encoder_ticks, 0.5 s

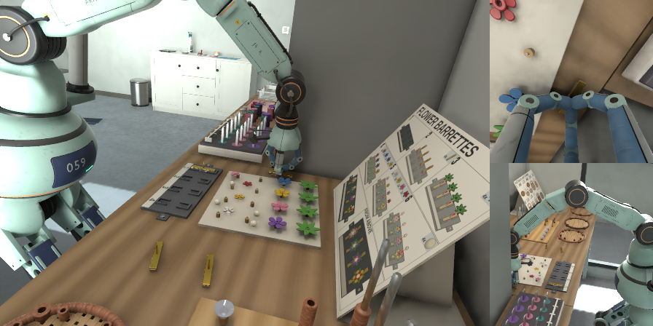R joints -15 52 75 10 42 -79, 563 203 17, 1 17 -99, 7 98 17, 0, tips 0 -6 133, 7 4 133, -7 4 132. Torso joints 250. Base. Camera 626 -591 383, -19 89 -41, 97 25 8
1877,2637,2899,2167,2528,1152,0,0,-6,133,7,4,133,-7,4,132,250,0,0,2048

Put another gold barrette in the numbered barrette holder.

1879,2624,2906,2166,2535,1152,1,0,6,123,-8,-5,118,7,-5,118,250,0,0,2048
